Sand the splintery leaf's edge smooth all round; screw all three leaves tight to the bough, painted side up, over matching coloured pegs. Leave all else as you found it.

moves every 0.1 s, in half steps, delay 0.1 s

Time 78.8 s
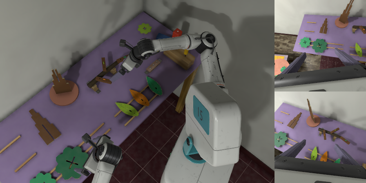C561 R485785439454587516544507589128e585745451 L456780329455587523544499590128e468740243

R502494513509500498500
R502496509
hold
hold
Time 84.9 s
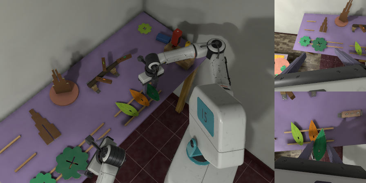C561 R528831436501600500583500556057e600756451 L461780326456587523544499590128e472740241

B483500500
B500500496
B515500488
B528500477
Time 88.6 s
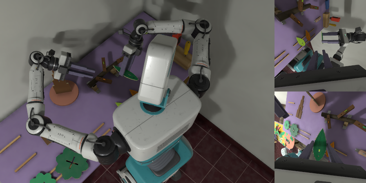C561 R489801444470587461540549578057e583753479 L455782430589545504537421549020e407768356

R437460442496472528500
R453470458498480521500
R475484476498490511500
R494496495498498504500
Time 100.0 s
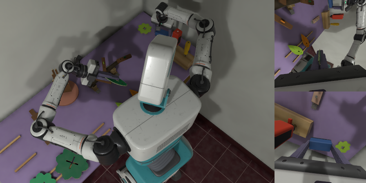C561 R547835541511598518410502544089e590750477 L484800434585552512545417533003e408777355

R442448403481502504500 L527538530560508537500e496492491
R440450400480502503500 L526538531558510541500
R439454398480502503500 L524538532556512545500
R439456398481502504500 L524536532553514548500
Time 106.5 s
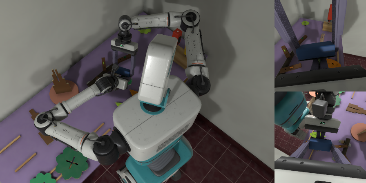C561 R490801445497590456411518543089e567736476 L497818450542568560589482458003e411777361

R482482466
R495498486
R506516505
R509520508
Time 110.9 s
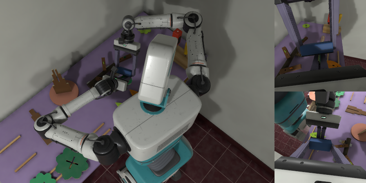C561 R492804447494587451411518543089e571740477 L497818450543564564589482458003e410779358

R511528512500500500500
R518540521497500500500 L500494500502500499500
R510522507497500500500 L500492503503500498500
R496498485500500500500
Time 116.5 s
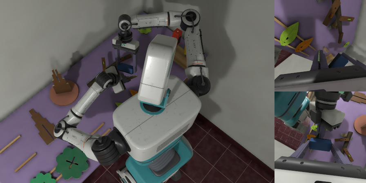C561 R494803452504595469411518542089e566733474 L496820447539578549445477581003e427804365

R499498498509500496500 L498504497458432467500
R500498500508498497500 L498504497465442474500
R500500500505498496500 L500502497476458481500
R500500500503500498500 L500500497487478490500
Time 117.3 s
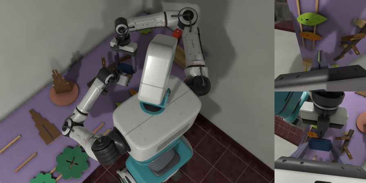C561 R494803452508597476411518543089e563730473 L496821445536583542411518542003e433807368

R496510488 L500500500
R494522479
R499524486
R504520499
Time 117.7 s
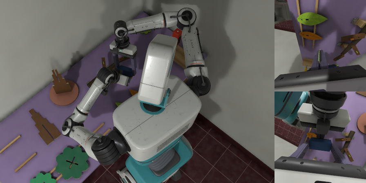C561 R493806449508597476411518543089e562731473 L496821446536583542411518542003e433807368

R508516511
R511514514
R504506502
R496498488500500500500
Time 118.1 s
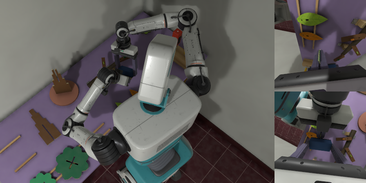C561 R495808450508597476411518543089e563732474 L496822446536584541411518542003e433807368

R488494477
R486492475
R496500491
R508510507
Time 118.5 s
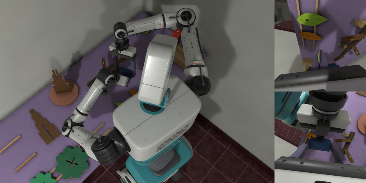C561 R493806447508597477411518543089e561731473 L495821445536583542411518542003e432807368

R509512508
L498494501502500499500
R501506502
hold
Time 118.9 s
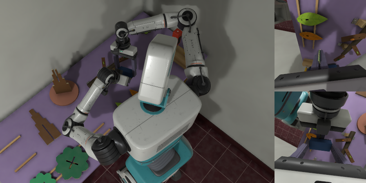C561 R493807449507597475411518543089e562732474 L496822446537583541411518542003e433807368

R504508502 L500496500
R510516510
R514522515 L500496500502500499500
R505514504499500498500
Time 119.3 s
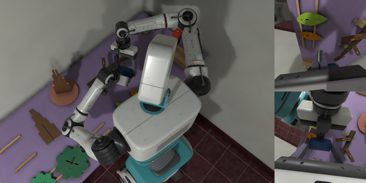C561 R494808450507597475411517543089e563732474 L496822446537583542411518542003e433807368

R496504488499500498500 L498492501504498499500
R489496476
R488494471498500501500
R496504485 L504494505502500499500
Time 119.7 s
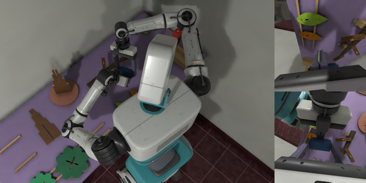C561 R493807449508597476411518543089e562732474 L495821445537582543411518542003e432808367

R506514505494500502500 L502496506
R514520519 L502494506502500499500
R518524524
R506514505500500500500 L498492501504500499500
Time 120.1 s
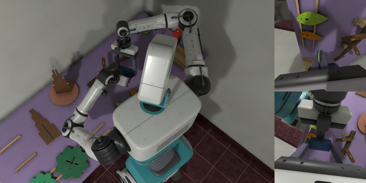C561 R495809451506596473411518543089e564734474 L496822446537582543411518542003e433808367

R494500482500500500500 L498492501506500498500
R485492466
R482490463
R495502486494500502500 L504496505502498499500
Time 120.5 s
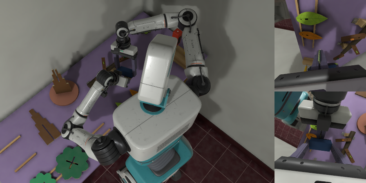C561 R493807448507596474411518543089e563733474 L495821445537581545411518542003e432808365

R511518512 L504496505503498498500
R520528527
R522530529
R508514507497500500500 L498492501503500498500
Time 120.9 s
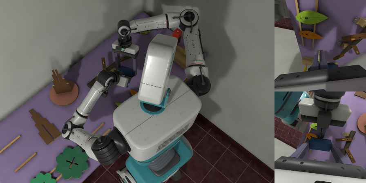C561 R495809451505596471411518542089e565735475 L496822446538581545411518542003e432809365

R494500482 L498492501506500498500
R485490466
R481486462497500502500e482486493
R495502486 L501496504503500498500
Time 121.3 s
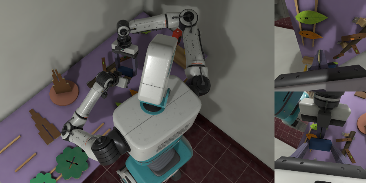C561 R494807449506596471411518543089e565735475 L496821445538579547411518542003e432809364

R512520513492500503500 L502496506503498498500
R523532530
R523532530
R508516507500500500500 L497492500506500498500
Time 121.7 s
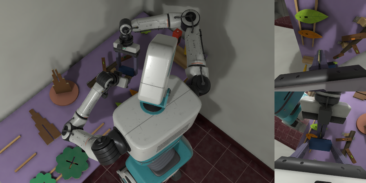C561 R496810453503594467411518542089e567736476 L496822446538579548411518542003e432810364

R494500482499502498500
R486490468
R482486463 L502496503503500498500
R496502485494500502500 L504498505503500498500
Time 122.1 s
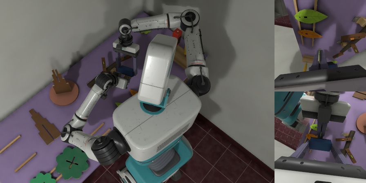C561 R494808451504595468412518543089e567736475 L495821446539577550411518542003e431810362

R511520512 L504498505
R522532529 L504496505502498499500
R523532528 L501494502
R508514504
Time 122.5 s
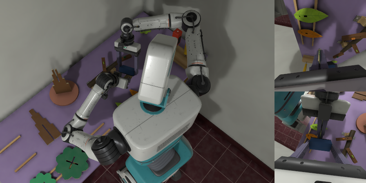C561 R496811454502594465412518543089e569737476 L496821446539577550411518542003e432811362

R493498480
R490494477500498500500
hold
hold
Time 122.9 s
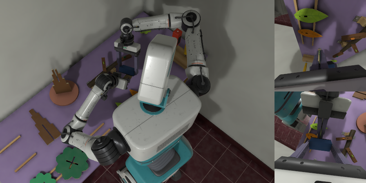C561 R496810453503594466411518543089e568737476 L496821446539576552411518542003e432811361

hold
R489496476496500501500 L501498504503500498500
R484490469494500502500
R498504487492500503500 L502498506504500499500
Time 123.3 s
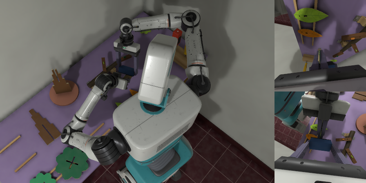C561 R495809451503594466411518543089e568737476 L496821446540575552411518542003e431811360

R514524512492502503500 L505498506504500499500
R523534528 L504498505503498498500
R522534526
R508516504500500500500 L497492500505500496500
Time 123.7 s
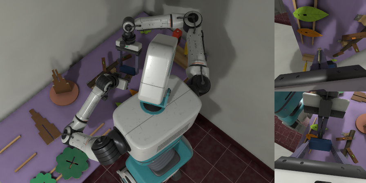C561 R497811455500592462411518543089e571739477 L496821447540575553411518542003e432812360

R494498482497500500500 L498492501506500498500
R484486469
R481482464 L501496504503498498500
R495500484497500502500 L504498505503500498500
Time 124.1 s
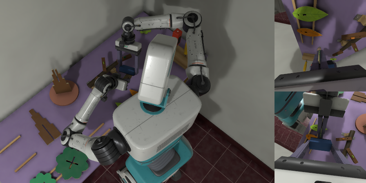C561 R496809453501593462412518543089e570739477 L496821446540573555411518542003e431813358

R512522509492500503500 L504500505503500498500
R522534526 L504498505
R522534526
R508516504500500500500 L500492500506498498500
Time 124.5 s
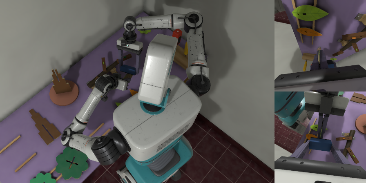C561 R498812456499591459411518542089e572741477 L496821447541573555411518542003e432813358

R493498480500500500500 L500492500508498497500
R483486468e482486496
R481482464e484484495
R495500486494500502500
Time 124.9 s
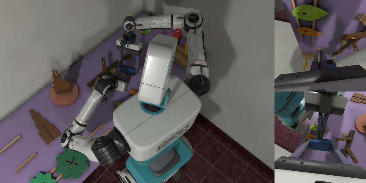C561 R496810453499592460411518543089e572740477 L496820446541571558411518542003e431814356

R512522509 L502500506503500498500
R521534524494502502500 L502498506
R521534524
R508516504
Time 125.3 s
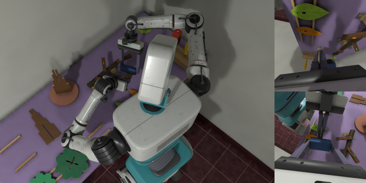C561 R499813457497590456411518543089e574743478 L496821447542571557411518542003e432814356

R492498483500500500500 L498492501508498497500
R483484468
R481478464
R496500485496500501500
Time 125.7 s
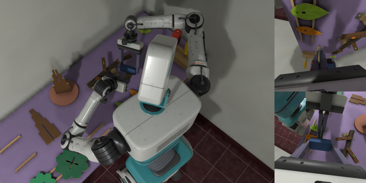C561 R497810454497590457411517543089e573742477 L496820446542568560411518542003e431815354

R512524509494500502500 L505500506503500498500
R520536523494500502500
R521534524
R507516502499500498500 L498492501506498498500
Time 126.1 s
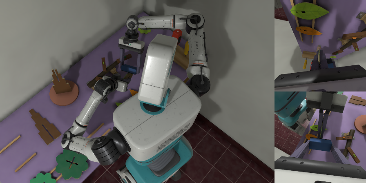C561 R499813457496589454411518542089e575743478 L496821447542569559411518542003e432815355

R493496480499500498500 L500494500508498497500
R483482468
R481478464
R495498484 L502498506
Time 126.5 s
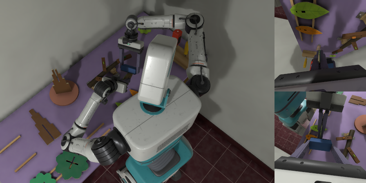C561 R497811455497589455411518543089e574743478 L496820446542567561411518542003e432816353

R508518504 L502500506
R510520507
hold
R503510498500500500500
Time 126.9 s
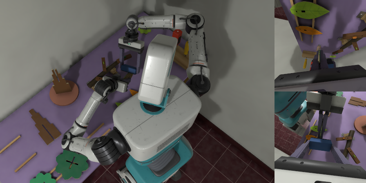C561 R498812456496588454411518542089e575744478 L496821447542568560411518542003e432816354

hold
R504512499
R513524510499500498500 L498494501506500498500
R517532520497500500500 L498492501508500497500
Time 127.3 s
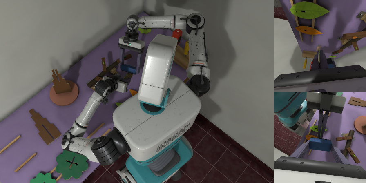C561 R498812457495588453411518543089e575744478 L496821447542568560411518542003e432816354

R508518504 L500492503508498497500
R494496482498500501500
R483480468e486484498
R481478464
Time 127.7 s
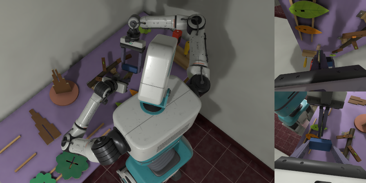C561 R499813458494588453411517543089e576745478 L496820447543565562411518542003e432816352

R495500486496500501500 L504500505503500498500
R510524507 L504502505503500498500
R520536520
R521534522497500500500 L501494502506498498500
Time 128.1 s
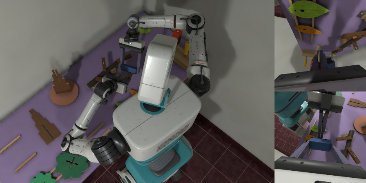C561 R499813457494587451411518542089e576744478 L496821447543565562411518542003e432816352

R507516502497500500500 L498492501
R491496482
R483480470500500500500 L500494503505500496500
R482474466
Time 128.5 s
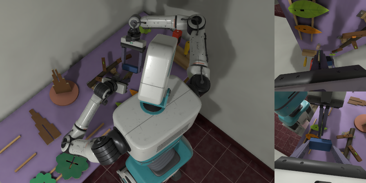C561 R499814459494587451411518543089e577746478 L496820447543564564411518542003e432817351

R496498485494500502500 L504500505503498498500
R510522507 L504500505506498498500
R518536521
R518536521
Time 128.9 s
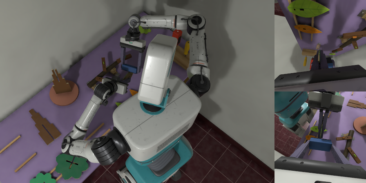C561 R499814458493586449411518542089e577746478 L496821447543563565411518542003e432817350

R506516501500500500500
R493494480500500500500
R483478468 L500496503505498496500
R480474467 L502498506
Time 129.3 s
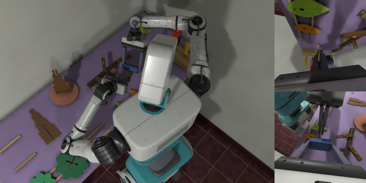C561 R500814459493586450411518543089e578747478 L496820447543562565411518542003e432817349

R495498486496500501500
R509524506
R519538518494500502500 L504500505504500499500
R519536518
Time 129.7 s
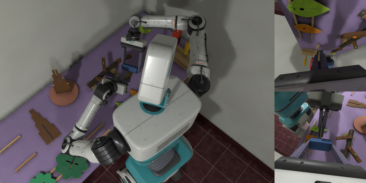C561 R500814459492585448411518543089e577747478 L496820447543563565411518542003e432818349

R504514499
R490492480
R482476469500500500500 L501496502505500496500
R482476469
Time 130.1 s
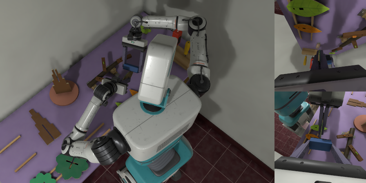C561 R500815460492585448411518543089e578748478 L496820447543561566411518542003e432818348

R496500488
R512524509496500501500 L504500505503498498500
R520538523e511516502
R517536520e510508500
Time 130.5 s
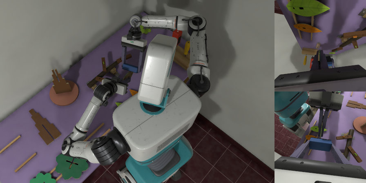C561 R500815460491584447411518543089e578748478 L496820448544561566411518542003e433818348

R504512499
R491490482
R489488478
hold
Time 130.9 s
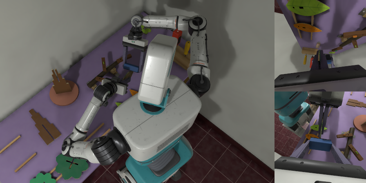C561 R501815461491584447411518543089e579748478 L496820447544560567411518542003e433818348

hold
hold
R491492482
R486484475496500501500 L502498503504500499500
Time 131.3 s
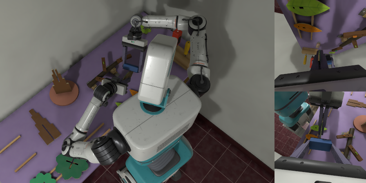C561 R500815460492585447412518543089e578747478 L496820447544560567411518542003e433818348

R497500490
R512526509
R518538521
R519536518498500501500
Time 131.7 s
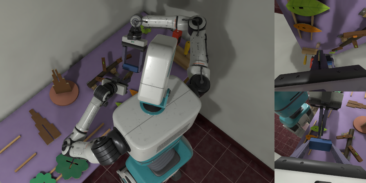C561 R501816461491584446411518543089e578747478 L496820448544560567411518542003e433818348

R504514499
R490492480500500500500 L498496501506498495500
R482476469 L500496503
R483474470
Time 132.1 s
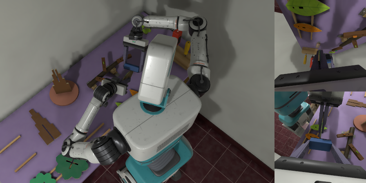C561 R501816461491584446412518543089e579749479 L496820447544559568411518542003e433819347

R496498488
R510526507
R520540520496500501500 L502498503504500499500
R519536518
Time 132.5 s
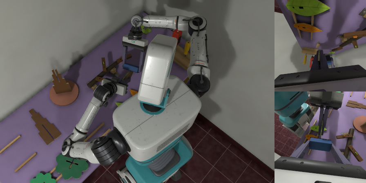C561 R501816461491583446411518543089e579748478 L496820448544560567411518542003e433819347

R503512498
R489490478
R482474469
R484476472
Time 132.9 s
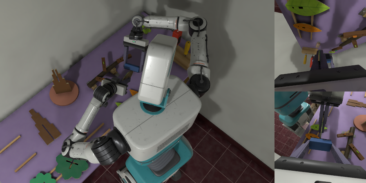C561 R501816461491584446411518543089e580749479 L496820447544559568411518542003e433819347

R494498489 L504498505
R508522507
R516534515
R516534515
